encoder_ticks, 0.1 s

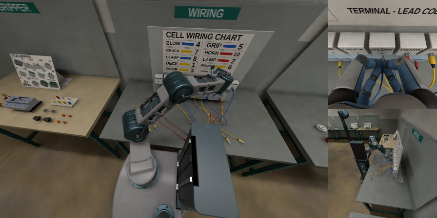R joints 70 84 41 67 -48 41 113, -276 -569 205, 0 -63 -78, -71 55 -44, 6, tips 0 -10 154, 7 0 153, 0 15 155, -14 0 155. Torso joints 591. Base. Head -83 52. Camera -52 88 736, 8 -62 -78, -99 -12 0
2850,3002,2516,2810,1500,2515,3333,6,0,-10,154,7,0,153,0,15,155,-14,0,155,591,0,0,2048,1103,2636

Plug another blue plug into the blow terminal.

2857,2987,2521,2801,1503,2515,3340,0,0,5,144,-16,0,136,0,-14,135,14,0,135,591,0,0,2048,1103,2636
